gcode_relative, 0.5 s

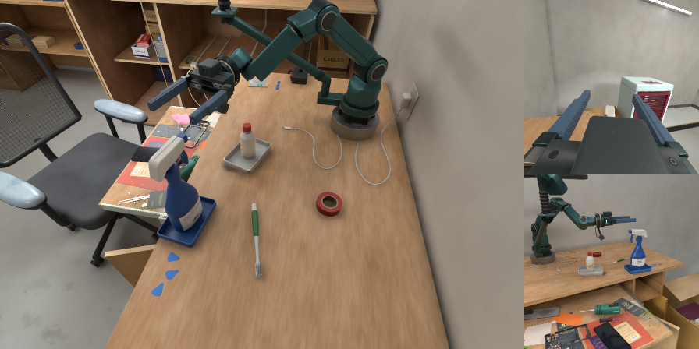R 394 -384 282, 96 -27 3, -27 -96 0, 80. Camera 762 -156 557, -66 -13 -74, -19 98 -1

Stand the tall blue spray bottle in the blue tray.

M2
